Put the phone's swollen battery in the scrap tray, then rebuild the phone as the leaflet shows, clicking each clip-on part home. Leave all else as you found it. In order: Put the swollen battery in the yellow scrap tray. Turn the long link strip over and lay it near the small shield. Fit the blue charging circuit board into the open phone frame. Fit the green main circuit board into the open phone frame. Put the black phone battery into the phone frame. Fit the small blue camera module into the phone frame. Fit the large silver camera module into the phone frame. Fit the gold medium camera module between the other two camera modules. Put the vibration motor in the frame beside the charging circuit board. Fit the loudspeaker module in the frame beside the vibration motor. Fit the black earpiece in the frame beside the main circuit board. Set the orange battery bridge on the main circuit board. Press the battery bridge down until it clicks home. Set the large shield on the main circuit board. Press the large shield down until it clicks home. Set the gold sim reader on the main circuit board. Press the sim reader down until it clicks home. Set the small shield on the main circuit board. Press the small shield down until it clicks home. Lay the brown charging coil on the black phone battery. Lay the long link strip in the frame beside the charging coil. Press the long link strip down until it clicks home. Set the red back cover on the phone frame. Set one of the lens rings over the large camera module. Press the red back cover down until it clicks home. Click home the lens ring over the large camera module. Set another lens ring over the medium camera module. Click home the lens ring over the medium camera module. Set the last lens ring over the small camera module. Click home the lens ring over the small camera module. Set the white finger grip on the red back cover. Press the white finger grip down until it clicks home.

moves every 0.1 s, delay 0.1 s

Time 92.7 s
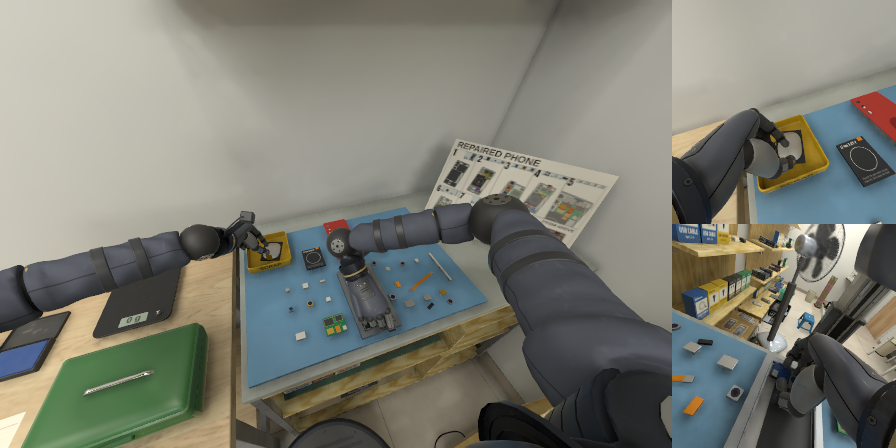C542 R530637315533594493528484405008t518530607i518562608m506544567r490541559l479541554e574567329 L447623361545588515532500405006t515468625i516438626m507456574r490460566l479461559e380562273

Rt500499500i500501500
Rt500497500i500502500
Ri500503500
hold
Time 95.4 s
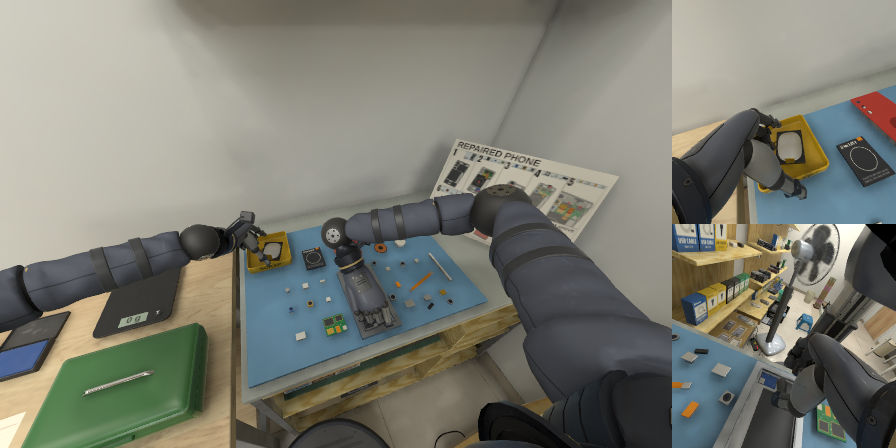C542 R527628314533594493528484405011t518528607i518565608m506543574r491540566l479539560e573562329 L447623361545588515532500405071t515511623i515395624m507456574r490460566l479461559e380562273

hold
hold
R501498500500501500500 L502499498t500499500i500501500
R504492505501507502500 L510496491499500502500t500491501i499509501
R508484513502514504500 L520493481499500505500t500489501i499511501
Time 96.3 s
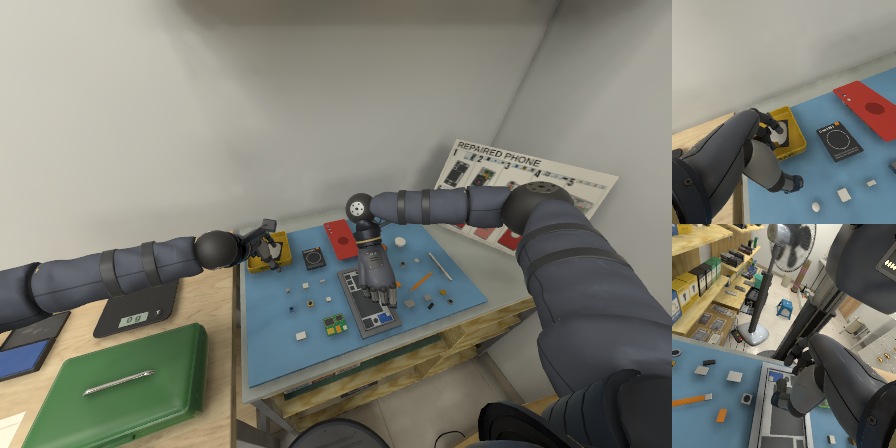C542 R532621323522597489501488401011t518528607i518565608m506543574r491540566l479539560e587558325 L459621349535593512532501405046t515496623i515414621m507456574r490460566l479461559e384560277

R525495539506528507500 L544501459496500511500t500495491i501503493e536500531
R524497538507528506500 L544504459496500511500t500497496i500499500e543501533
R522500536507526505500 L544507459496500511500t500495499i501503500m500500499r500500499l500499499e550502533
R520502532507523504500 L543508460497501511500t500498497i500501499m499500500r500500501l500499500
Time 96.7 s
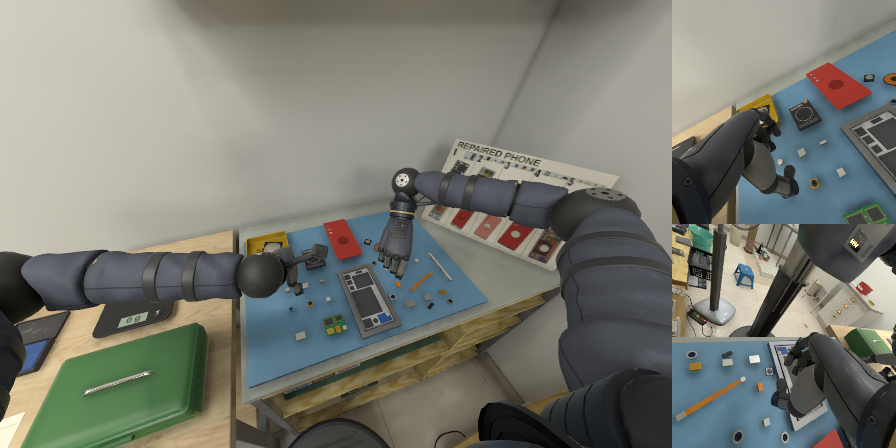C542 R542618340507599492461495408011t518528607i518565608m506543574r491540566l479539560e601556317 L478621332520598508532501405032t515486609i516422608m507456574r490460566l479461559e398560289

R515503524506518503500 L539511463497501511500t500496500i501505498m500500499r500500499
R510504517504513502500 L534514468497500509500t500501498i499499499m500500501r500500501l500500501
R506504510503508501500e504498496 L525514476498500507500i500499500e543512511
R502502505502504500500 L517514483498500505500e531509506
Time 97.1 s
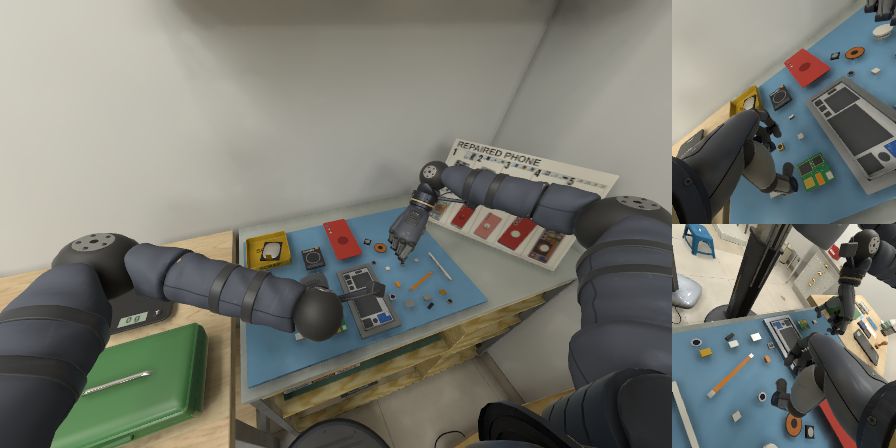C542 R549620352500600498437499423011t518528607i518565608m506543574r491540566l479539560e606557313 L494626316505600504531502405027t516482608i516425607m506456574r490460566l479460559e420564300

L509510491499500503500e518505503
L504507495499500502500
R500500500 Lm500500499
hold
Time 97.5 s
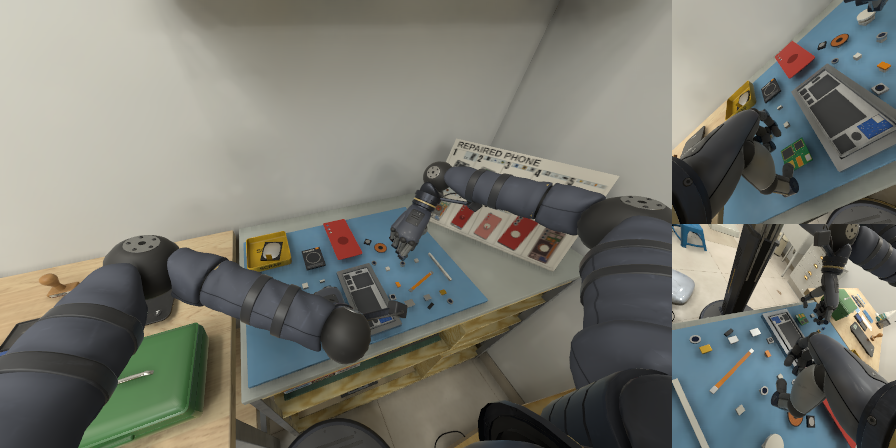C542 R549620353500600500434500425011t518528607i518565608m506543574r491540566l479539560e607556312 L499630311500600503531503405029t516483607i516423607m506456575r490460566l479461560e430567302

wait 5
L500500499
hold
hold
hold
L500510499
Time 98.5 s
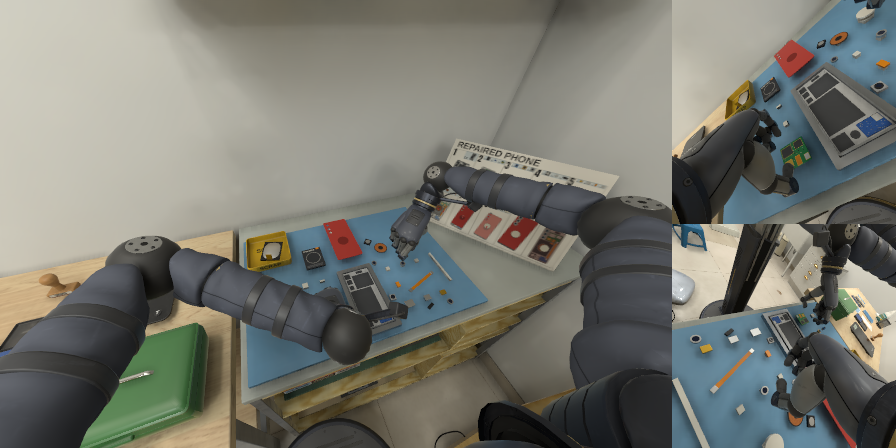C542 R550620353500600500434500425011t518528607i518565608m506543574r491540566l479539560e607556312 L499631311499600502531502405029t516483607i516423607m506456574r490460566l479461560e430567302

L500520499
L499521499
L499516500
L500511500
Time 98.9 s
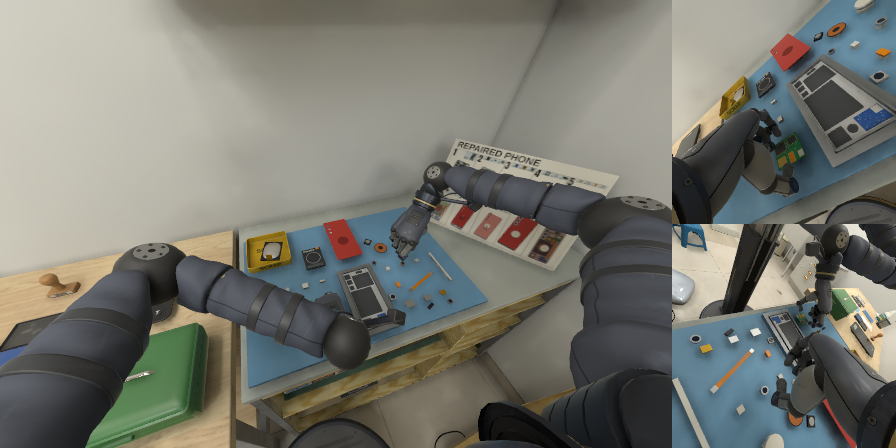C542 R550620353500600500434500425011t518528607i518565608m506543574r491540566l479539560e607556312 L499637310499600502531502405029t516483607i516423607m506456574r490460566l479461560e430571301

L500507500
L500505500
L500504500
L500503500
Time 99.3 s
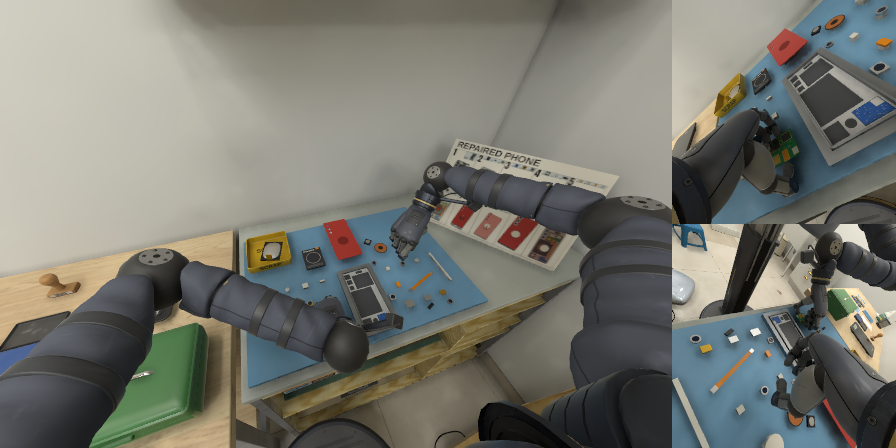C542 R550620353500600500434500425011t518528607i518565608m506543574r491540566l479539560e607556312 L499641311499600502531502405029t516483607i516423607m506456574r490460566l479461560e431573300

L499503500
Lt501501500
hold
L499502500
L499498500
L500493500e500493502
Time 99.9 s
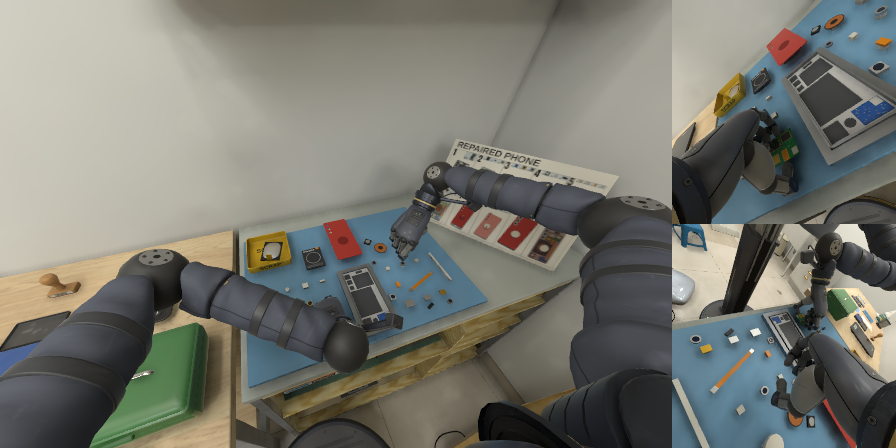C542 R550620353500600500434500425011t518528607i518565608m506543574r491540566l479539560e607556313 L499641311499600502531502405028t516483606i516423607m506456574r490460566l479461560e430573301

L500493500
L500496500
L500498500
L500499500t500496500i500504500
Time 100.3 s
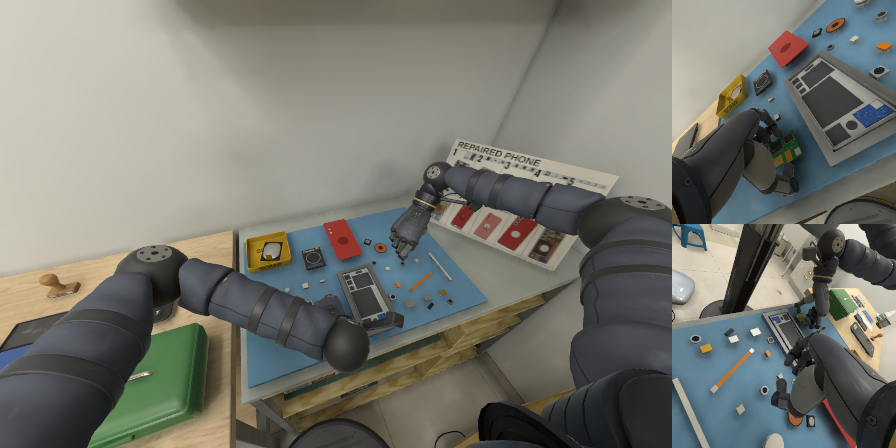C542 R550621353500600500434500425011t518528607i518565608m506543574r491540566l479539560e607556312 L499639311499600502531502405029t516483607i516423607m506456574r490460566l479461560e431571301

L500500500500500499500t500495500
Li500505501
Lt501497500i501505501
Lt500500499i500502499r500500499l500500499
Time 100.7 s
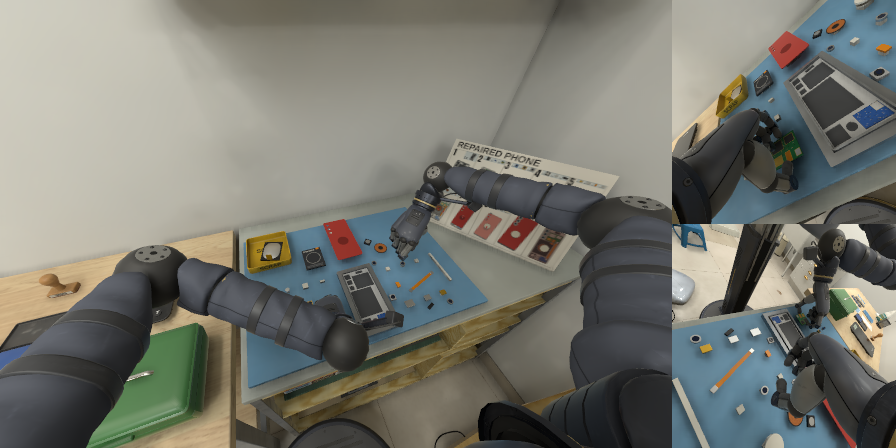C542 R550621353500600500434500425011t518528607i518565608m506543574r491540566l479539560e607556312 L499639311500600502531502405024t516480607i516426607m506456574r490460566l479461560e430571301

Lt500498499i501503498m500500497r500500497l500500497
Li500502498
Lt500496499i500504499m500500497r500500497
L500499500m500500497r500500497l501499498
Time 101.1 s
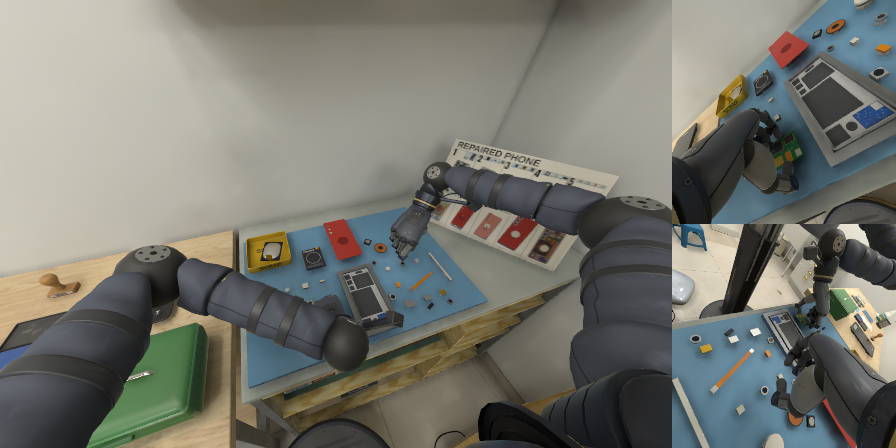C542 R550621353500600500434500425011t518528607i518565608m506543574r491540566l479539560e607556312 L499639311500600502531502405024t516481607i517427608m506456572r490460564l478461557e430571301

L500496499m500500497r500500497l501499498
L500493499i501504499m500500497r500500497l501499498
L500489500
L500486500m500500498r500499498l500500498
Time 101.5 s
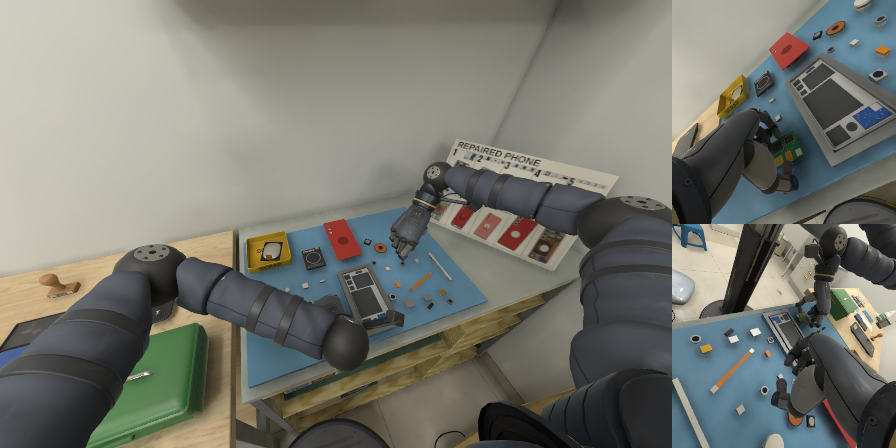C542 R550621353500600500434500425011t518528607i518565608m506543574r491540566l479539560e607556312 L499637310500600502531502405024t516480607i516427608m506456568r490460561l479460555e430571301

L500486500
L500488499
L499492499
L500496500
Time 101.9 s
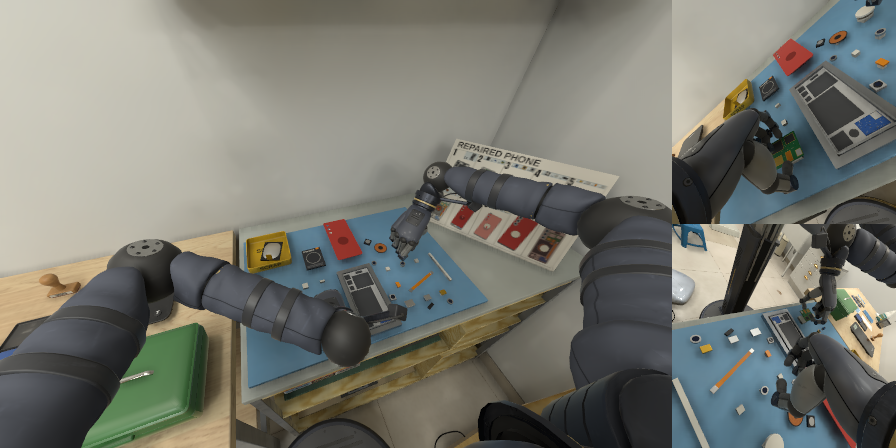C542 R550621353500600500434500425011t518528607i518565608m506543574r491540566l479539560e607556312 L499632310500600502531502405024t516480607i517427608m506456566r490459559l479460553e430568301

L500498500
hold
hold
hold
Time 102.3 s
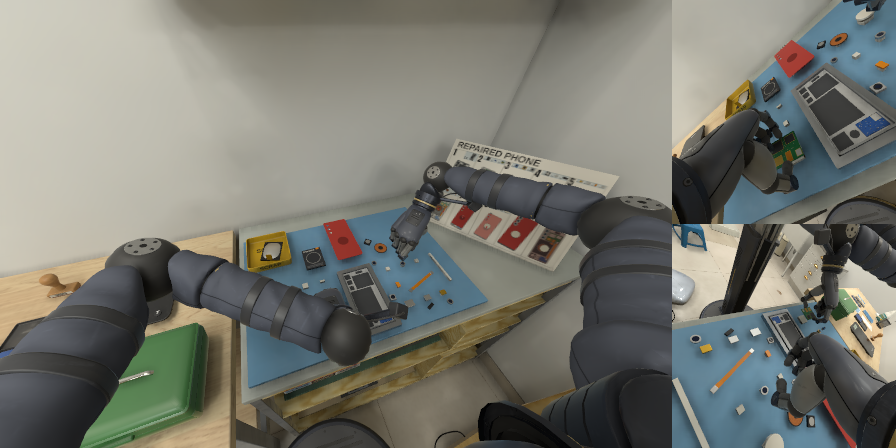C542 R550621353500600500434500425011t518528607i518565608m506543574r491540566l479539560e607556312 L499630310500600502531502405024t516480607i517427608m506456566r490459559l479460553e429568301

L507499512502500498500e504497501
L515497525503500496500e507495502
L523497537504500494500e507510499
R500500500 L528498545505500492500e507530494
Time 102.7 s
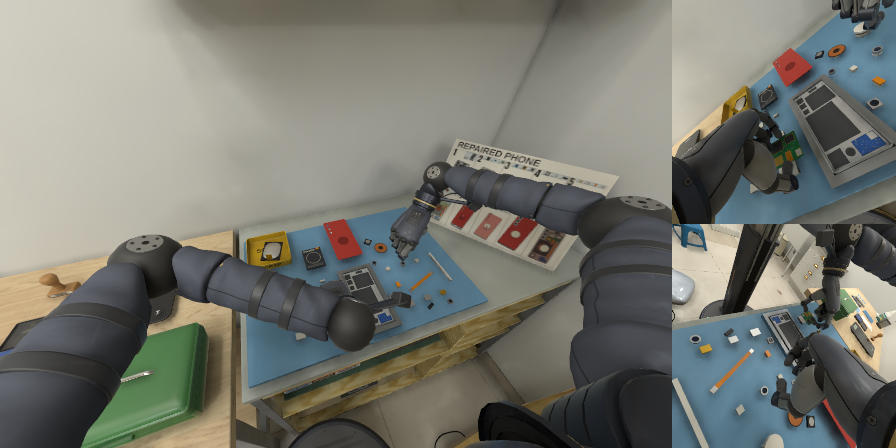C542 R550620353500600500434500425011t518528607i518565608m506543574r491540566l479539560e607556313 L502630316503600504531503405024t516480607i517427608m506456566r490459559l479460553e431567302

L528501546505500492500e510540491
L525503541505500493500e513540489
L519505532504500494500e512531490
L514506523504500495500e510522492
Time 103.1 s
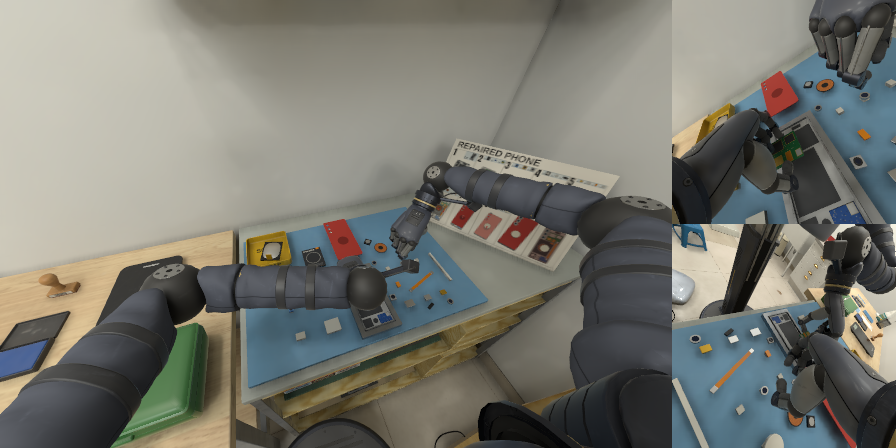C542 R550620353500600500434500425011t518528607i518565608m506543574r491540566l479539560e607556312 L515630336514598511532506405024t516480607i517427608m506456566r490459559l479460553e435581299

L508506514e506514495
L504504506502500498500e503507497
L502502502
hold
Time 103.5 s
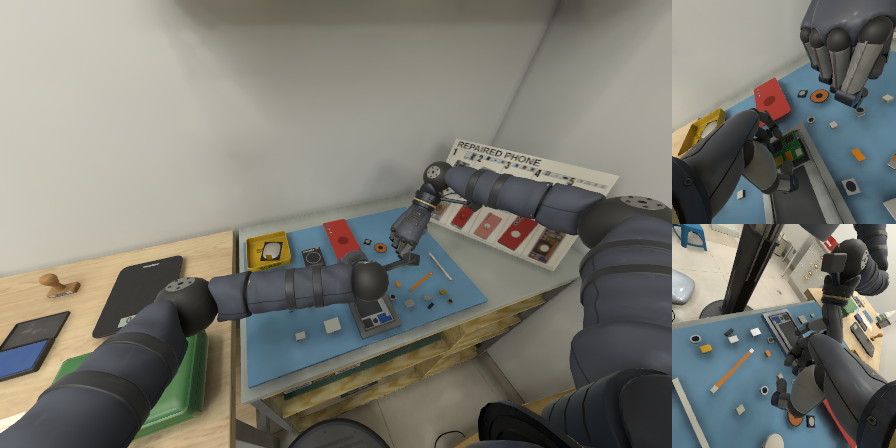C542 R550620353500600500434500425011t518528607i518565608m506543574r491540566l479539560e607556312 L518632342517598514532508406024t516480607i517427608m506456566r490459559l479460553e438587296

hold
hold
L500505500500499499500
L501509501
L501509501
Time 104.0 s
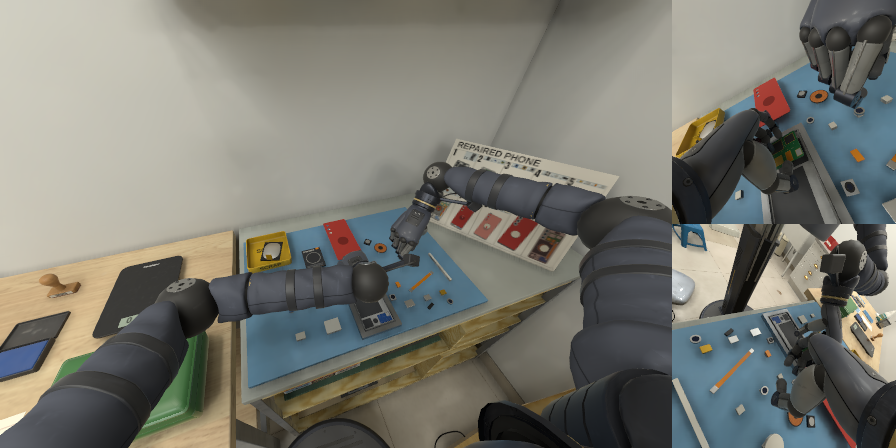C542 R550621353500600500434500425011t518528607i518565608m506543574r491540566l479539560e607556312 L519633342518597514533508406024t516480607i517427608m506456566r490459559l479460553e438588296

L500507500
L500505500
L500503500
L500501498
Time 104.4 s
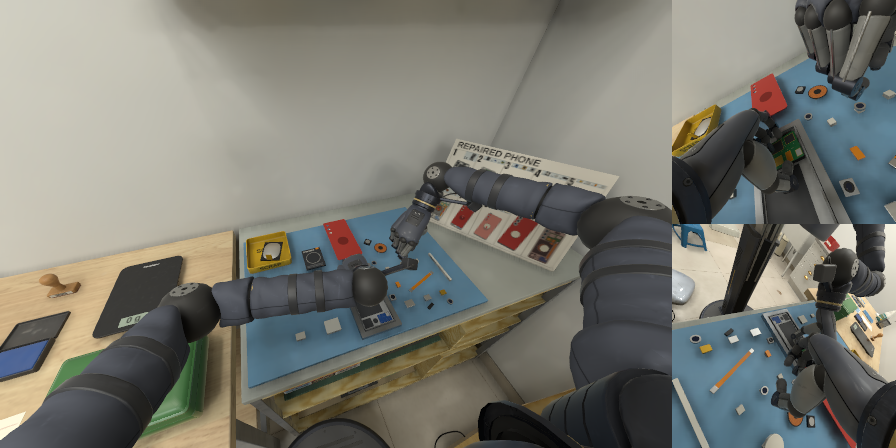C542 R550621353500600500434500425011t518528607i518565608m506543574r491540566l479539560e607556312 L519636342518597514533508406024t516480607i517427608m506456566r490459559l479460553e439590295

L500501498
L500500499498500498500
L500500500497500496500
L499500500498500497500
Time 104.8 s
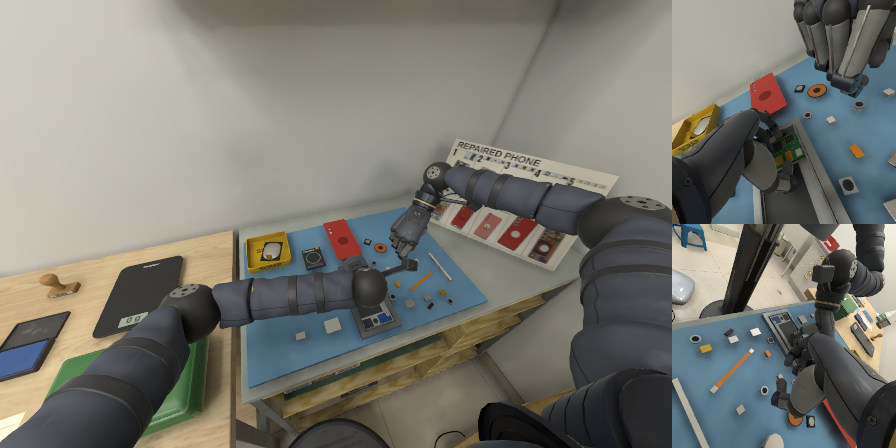C542 R550621353500600500434500425011t518528607i518565608m506543574r491540566l479539560e607556312 L519637342519597513533506406024t516480607i517426608m506456566r490459559l479460553e439590295

L498500499
hold
L499500499t501498500
Lt500499500i500501500
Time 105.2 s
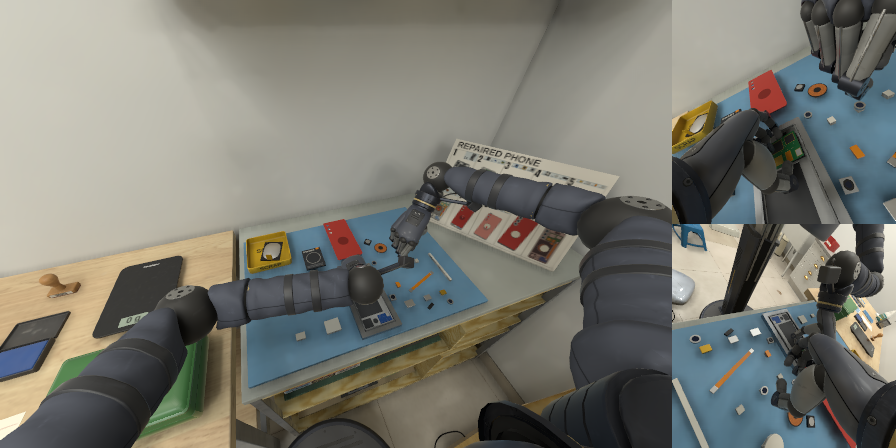C542 R550621353500600500434500425011t518528607i518565608m506543574r491540566l479539560e607556312 L519637342522597511533504406024t516480607i517426608m506456566r490459559l479460553e437591295

Lt500501500i500499500
Lt499502500i500498500
Lt499503500i500497500
Lt500502500m500500503r500500502l500500502
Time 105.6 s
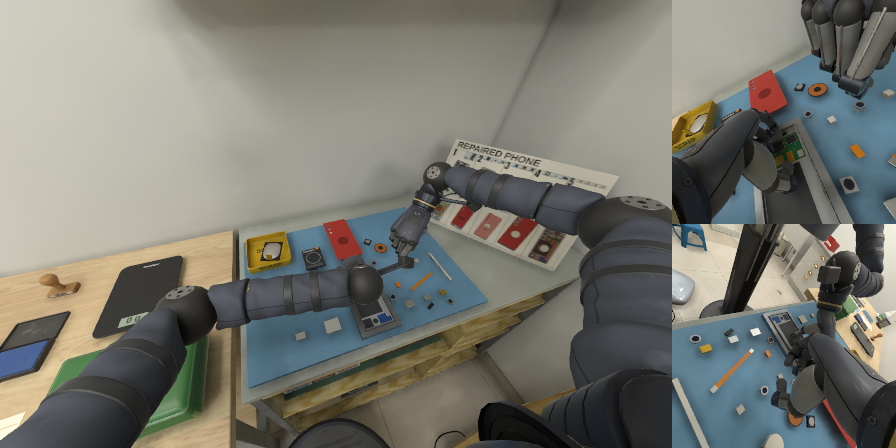C542 R550621353500600500434500425011t518528607i518565608m506543574r491540566l479539560e607556312 L519637342522597511533504406025t516481607i517426608m506456566r490459559l479460553e437591295

L499499500i499499500m500500505r500500503l500502503
L499497500m500500506r500500504
L499493500m500500505r499500503l501501503
L499488500r500500502
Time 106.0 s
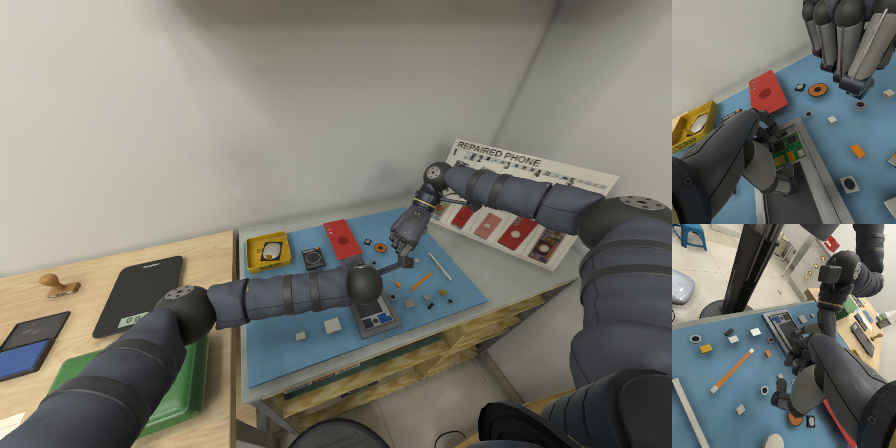C542 R550621353500600500434500425011t518528607i518565608m506543574r491540566l479539560e607556312 L518637342522597511533504406028t516483607i516424608m506456571r490459562l479461556e437591295

L497485499r500500502e496491504
L495485498r500500502l500500502
L494487498
L496491498r500501501
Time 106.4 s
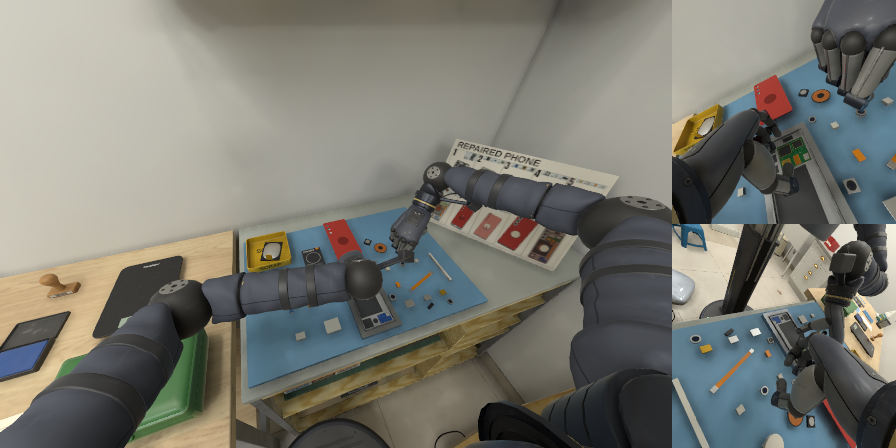C542 R550621353500600500434500425011t518528607i518565608m506543574r491540566l479539560e607556312 L517631341522597512533504406028t516483607i516424608m506456574r490459564l479461558e435588296

L497495499r500501501
hold
hold
hold
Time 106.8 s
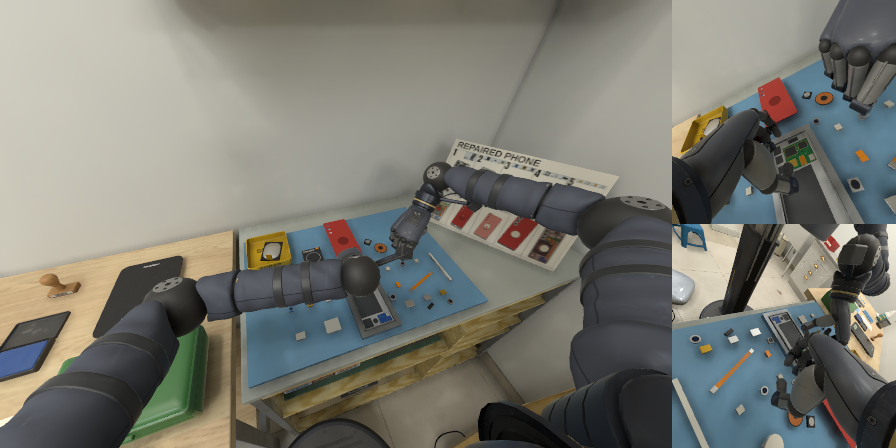C542 R550621353500600500434500425011t518528607i518565608m506543574r491540566l479539560e607556312 L516628341522597511533504406028t516483607i516424608m506456574r490460566l479461559e434587296

R492498501500508500500 L493491494499507501500t501495500i501505500
R482495502500516500500 L484482486498514503500
R472495502500523500500 L472479475498521505500i501505500e456483497
R466496503500528500500 L462482466498527506500t500498500i500503500e444480491
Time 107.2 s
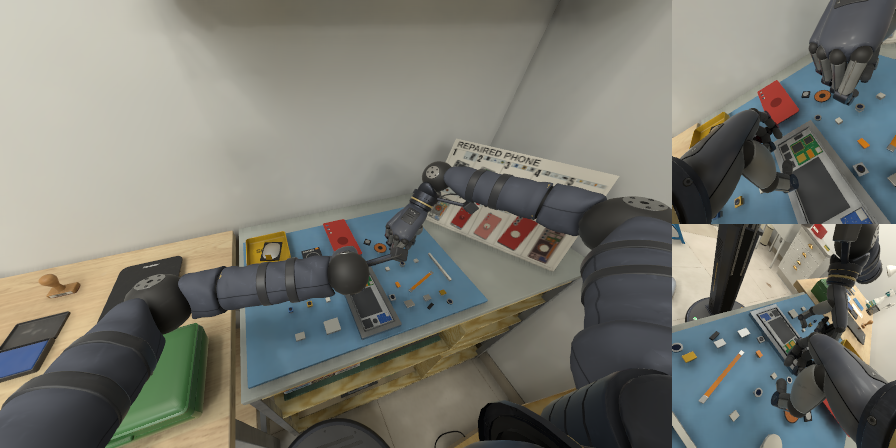C542 R544620354500600500423500436011t518528607i518565608m506543574r491540566l479539560e607556312 L511623336520598507520503402022t517479607i517428608m506456574r490460566l479461559e428584296

R463496503500531500500 L457487462499529506500t500498500e439481483
R462497504501531501500 L457491461499529507500t500500499e441480478
R463499504501531501500 L457495460500529507500t500500499i501503499r500500499e442481471
R463499504501531501500 L457498460501529507500t500499500i500501500r500499500e444481465
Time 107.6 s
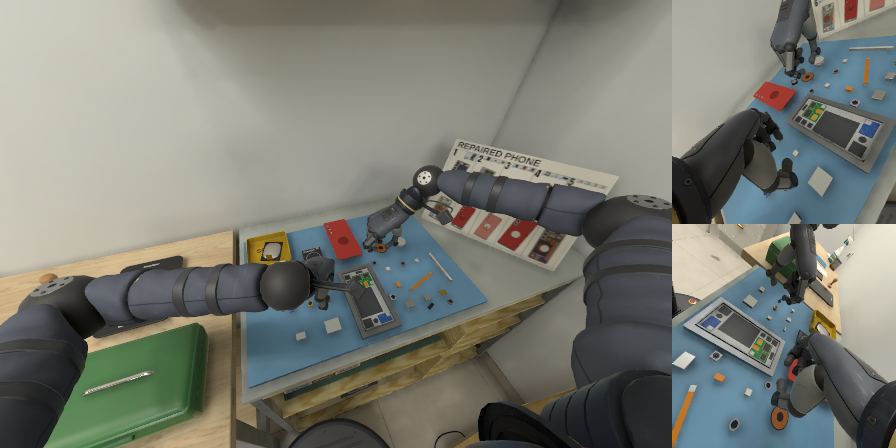C542 R529618355500600500403500476011t518528607i518565608m506543574r491540566l479539560e608555312 L493618320511599500478502403019t517477606i517430608m506456574r490460566l479461559e404576290

R463499504501532501500 L460501462501527506500t500499500i500502499r500500499e449482462
R463500504501532500500 L465503467501524505500t500499500i499499500r500500501
R465501503500529500500 L473504475501518504500i500499500
R467501503501527501500e480484514 L481504482500513503500
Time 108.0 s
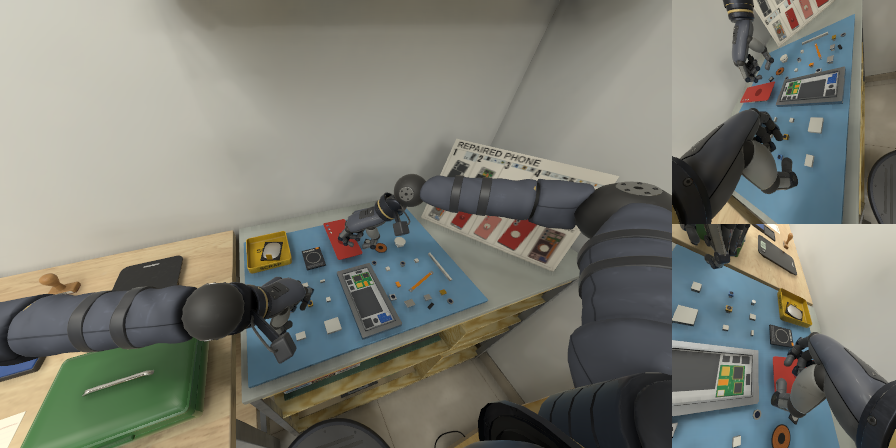C542 R513618357501600500403501523011t518528607i518565608m506543574r491540566l479539560e605552315 L477619305503600500443501418017t517476606i517431607m506456574r490460566l479461559e383569274

R469502504501527501500e477491515 L488504489500509502500
R468502504501527501500e474503516 L493503494500505501500
R466503504501529500500e469510518 L497503497500503500500
R464503504501531500500
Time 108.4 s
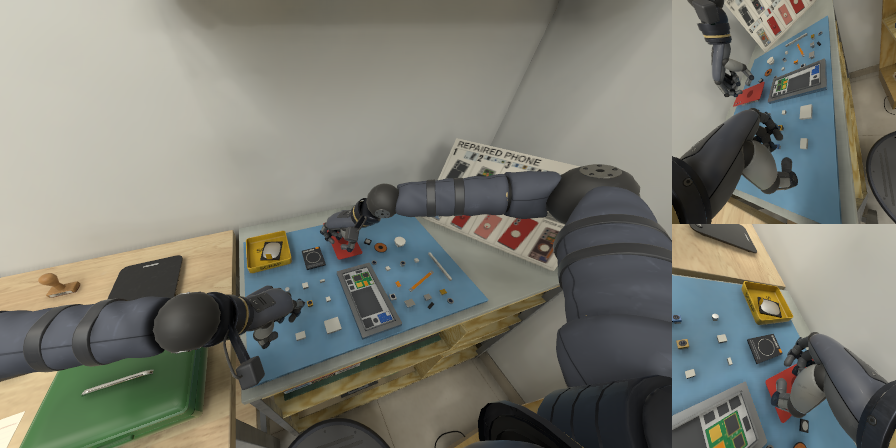C542 R499619359500600500419500559011t518528607i518565608m506543574r491540566l479539560e595548321 L472620301500600500434500425018t517476606i517431608m506456574r490460566l479461559e376566267

R464504504501531501500
R467506504501528501500 L500500499
R473506503501524500500
R480507502500519500500
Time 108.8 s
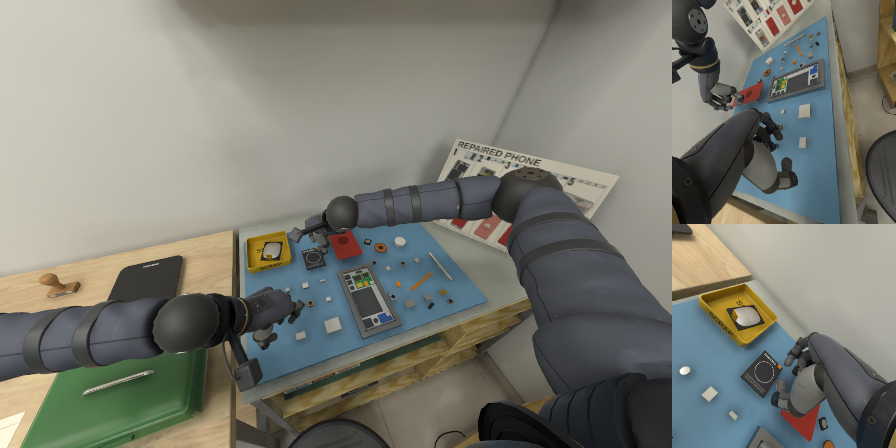C542 R485621360499600501451499587011t518528607i518565608m506543574r491540566l479539560e578554328 L472620300500600500434500425018t517476606i517431608m506456574r490460566l479461559e376567266

R487506501500513500500e477504505
R493504501500507500500e485500503
R497502501501503500500
hold
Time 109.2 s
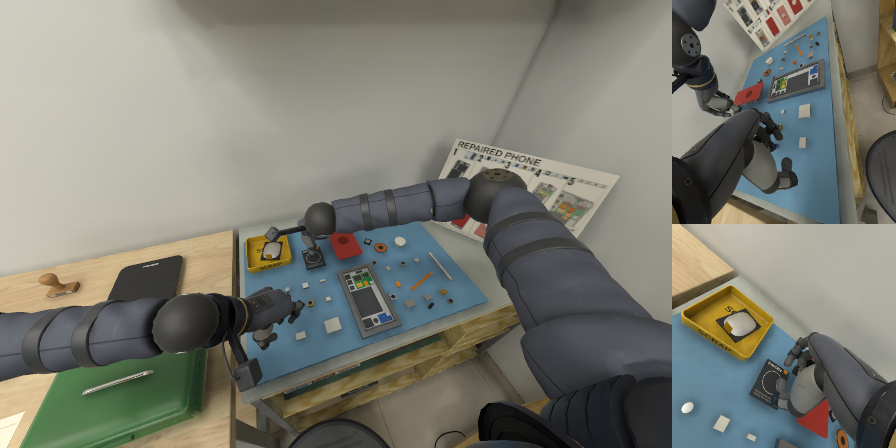C542 R480623361499600501466499594011t518528607i518565608m506543574r491540566l479539560e568555331 L472620300500600500434500425018t517476606i517431608m506456574r490460566l479461559e376566266

R500500499500500500500
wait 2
Ri500501502m500500501
Rt500494507i499508509m499501510
Rt501481516i500523517m498510531
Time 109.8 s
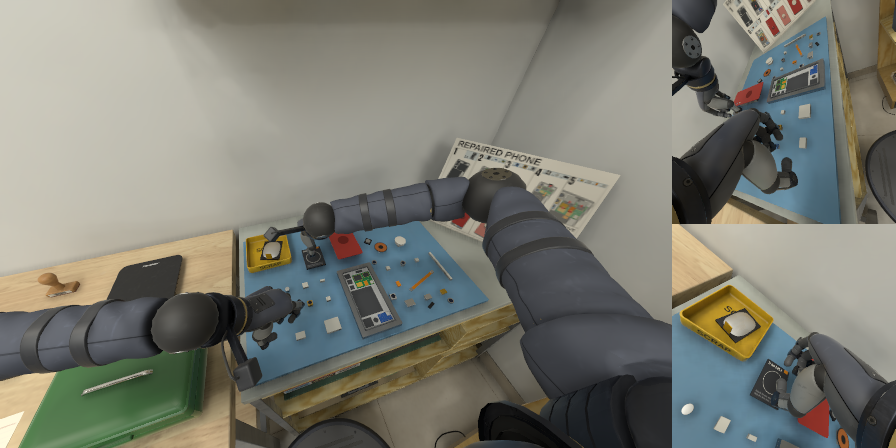C542 R480623361499600501467499594011t518528607i517566608m506543574r491540566l479539560e567555331 L472620300500600500434500425018t517476606i517431608m506456574r490460566l479461559e376566266

Rt499471517i504533514m499538547 L500500500
Rt500469509i504528506m500553540
Rt498477501i506514501m502545521
Rt498487498i504507499m502529503
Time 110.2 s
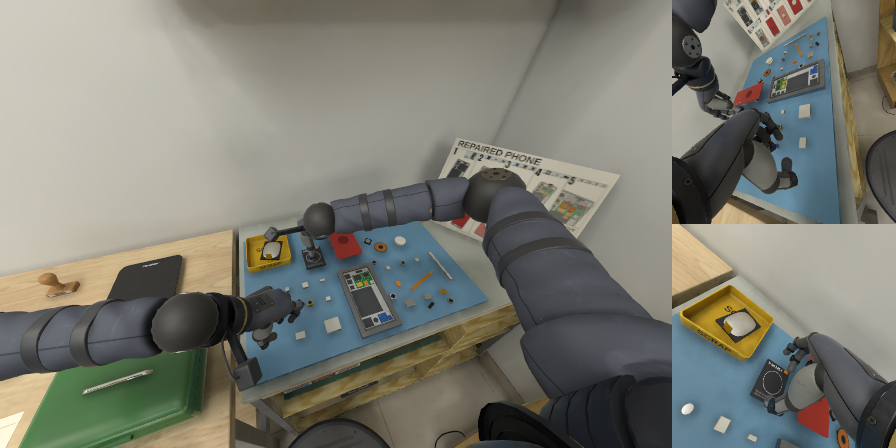C542 R480623361500600501467499594071t517500625i520599625m505575622r491540566l479539560e567555331 L472620300500600500434500425018t517476606i517431608m506456574r490460566l479461559e376566266

Rm501515499
hold
hold
hold
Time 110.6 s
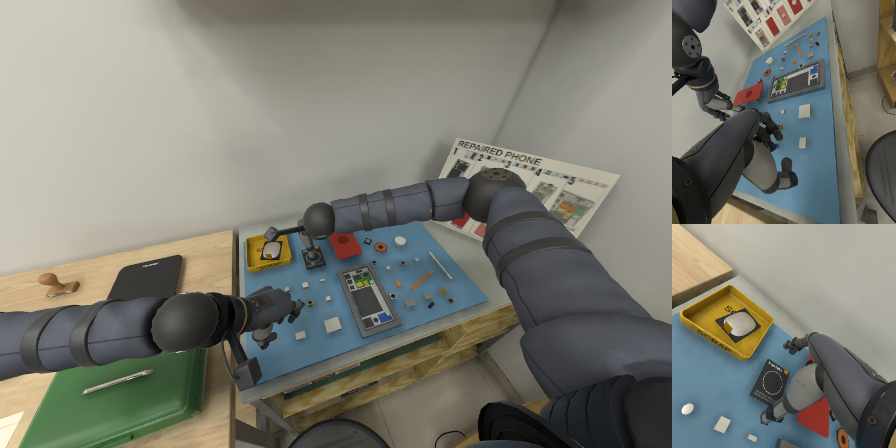C542 R480623361500600501467499594096t515488623i524606624m506605625r491540566l479539560e567555331 L472620300500600500434500425018t517476606i517431608m506456574r490460566l479461559e376566266

hold
R501513501500501500500t500508502i500497501m500496500
R502525502i500495501m500495500
R502521501500501500500m500495500
R501508500i500495500m500495500
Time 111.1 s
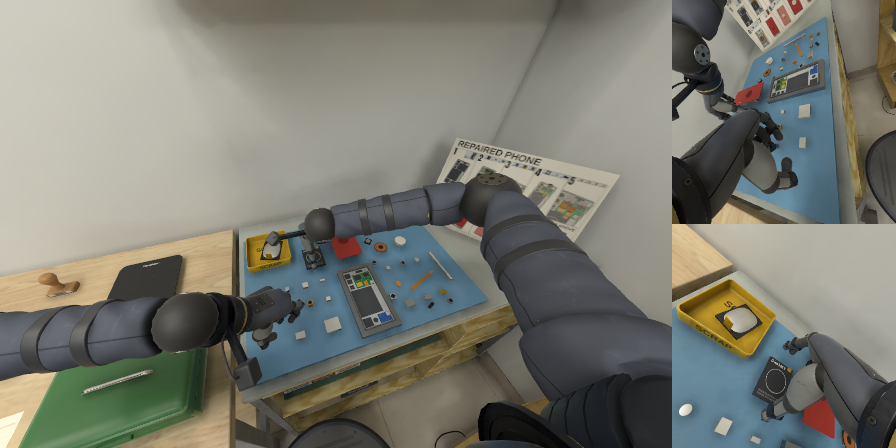C542 R480628361500600501467499595095t516493624i524603625m506603625r491540566l479539560e567559331 L472620300500600500434500425018t517476606i517431608m506456574r490460566l479461559e376566266

R500506500t500505501i500498501m500498501
R500510499t500501500i500498500m500497500
R500510500t500505500i500497500m500497500l500501499
R500507501t500511501i500494501m500494500r500500497l500500498
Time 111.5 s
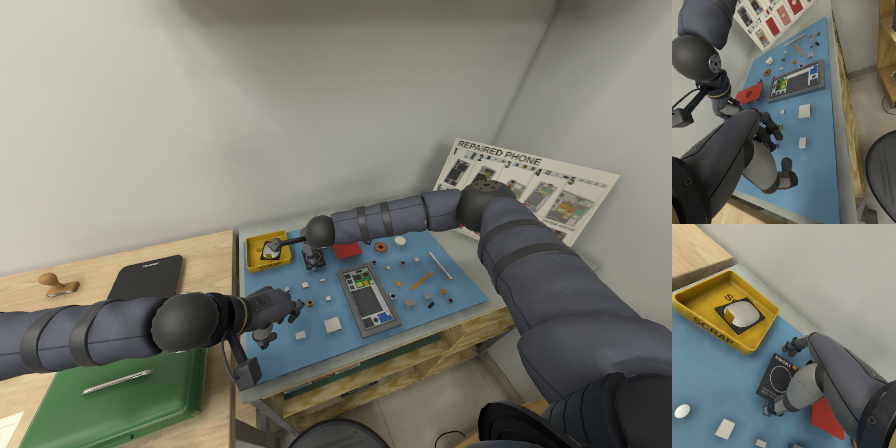C542 R480632361500600501468499595086t515498625i524599626m506599626r491540566l479539560e566561331 L472620301500600500434500425018t517476606i517431608m506456574r490460566l479461559e376566266

Rt499498499i500501499m500501500r499500500l500500501
Rm500502500l500500501
Rt500498499i500500499m500496500
Rt500503500i500495500m500495500
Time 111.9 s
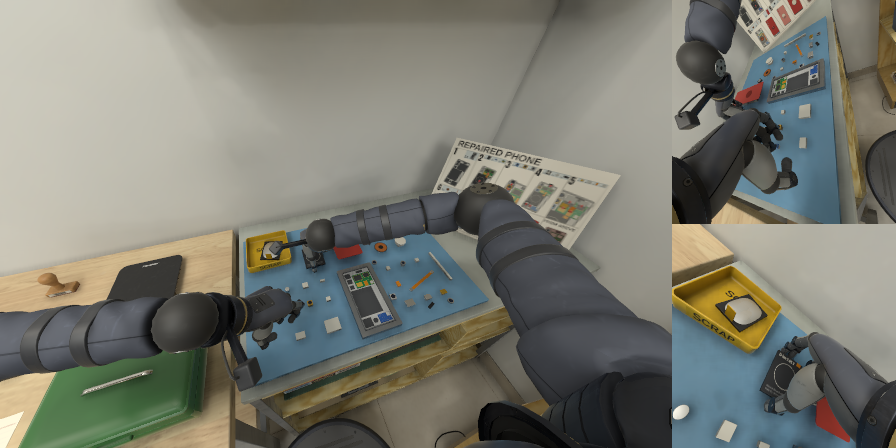C542 R480634361500600501468499595083t515499625i524597625m506597625r490540565l479539559e566562331 L472620300500600500434500425018t517476606i517431608m506456574r490460566l479461559e376566266

R500500500t500505500i500494500
Rt500504500i500495500m500495500
Rt500504500i500495500m500495500
Rt500499500i500499500m500495500
